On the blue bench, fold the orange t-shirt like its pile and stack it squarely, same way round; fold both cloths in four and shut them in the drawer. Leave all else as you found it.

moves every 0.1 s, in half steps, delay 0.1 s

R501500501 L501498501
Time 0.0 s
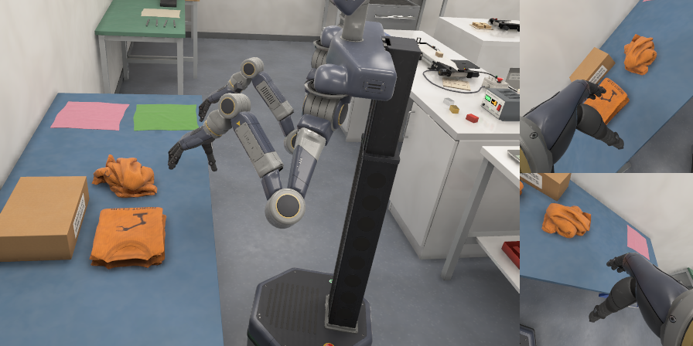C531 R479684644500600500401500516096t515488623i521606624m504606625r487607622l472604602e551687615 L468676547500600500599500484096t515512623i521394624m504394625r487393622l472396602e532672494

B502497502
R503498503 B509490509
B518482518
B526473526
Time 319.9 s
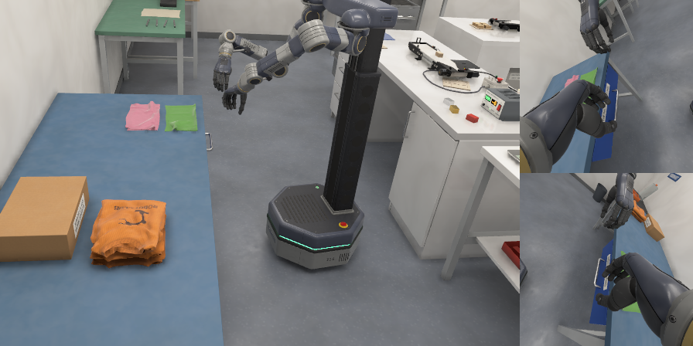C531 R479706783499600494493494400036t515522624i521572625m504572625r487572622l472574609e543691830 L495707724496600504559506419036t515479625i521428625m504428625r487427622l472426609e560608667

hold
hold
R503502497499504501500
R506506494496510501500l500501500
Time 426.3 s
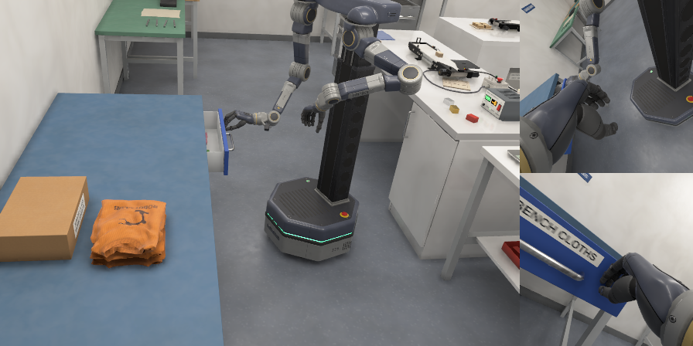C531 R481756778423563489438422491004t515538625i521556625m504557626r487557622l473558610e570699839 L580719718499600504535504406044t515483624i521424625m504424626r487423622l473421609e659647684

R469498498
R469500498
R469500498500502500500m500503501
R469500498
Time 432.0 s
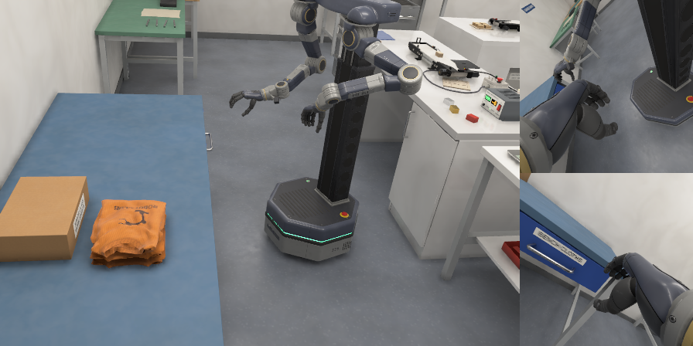C531 R496733784443581491419442488066t515507625i521587625m504587626r487588622l473590609e593692854 L580719718499600504535504406044t515483624i521424625m504424626r487423622l473421609e659647684

R513490507l500503499
Rl500502499
Ri500501500l500502499
hold
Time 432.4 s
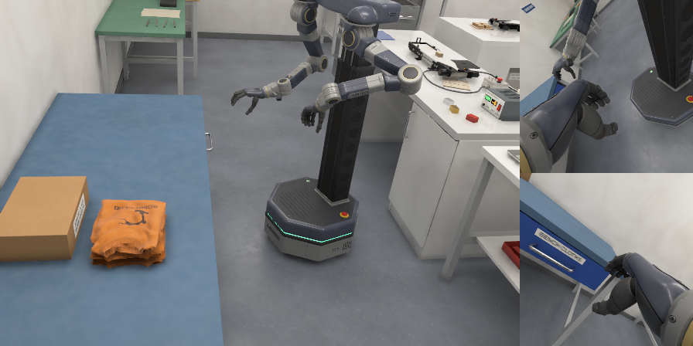C531 R498732784444582491419443489072t515503625i521590625m504590625r487591622l473592608e595691855 L580719718499600504535504406044t515483624i521424625m504424626r487423622l473421609e659647684

hold
hold
hold
hold
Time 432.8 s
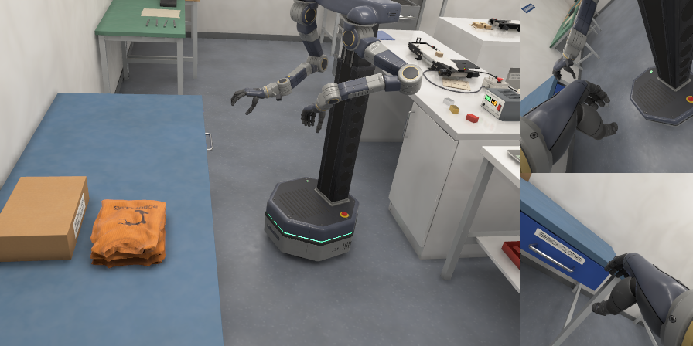C531 R498732784444582491419443489073t515503625i521590625m504590625r487591622l473593607e595691854 L580719718499600504535504406044t515483624i521424625m504424626r487423622l473421609e659647684

hold
hold
hold
hold
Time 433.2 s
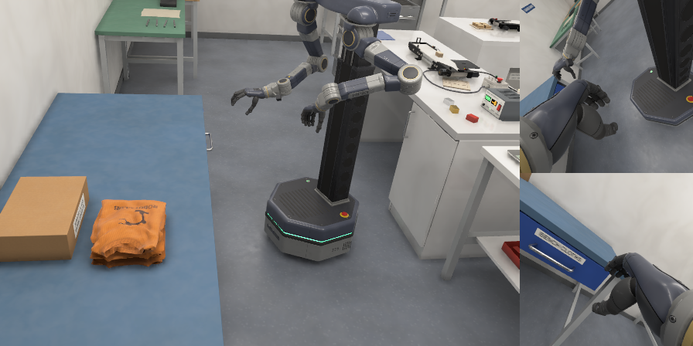C531 R498732784444582491419443489073t515503625i521590625m504590625r487591622l473593607e595691854 L580719718499600504535504406044t515483624i521424625m504424626r487423622l473421609e659647684

done
